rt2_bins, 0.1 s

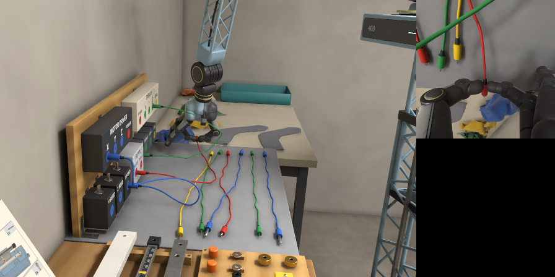R 635 -358 40, 5 -28 -96, 99 -10 8, 4, tips 0 -16 157, 30 105 172, 0 12 160, -30 97 175. Base. Camera 879 1143 529, -18 -94 -30, -98 18 4

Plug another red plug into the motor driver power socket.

0 121 125 129 128 124 127 255 128 127 128 128 128 128 128 129 129 128 127 128 128 128 128
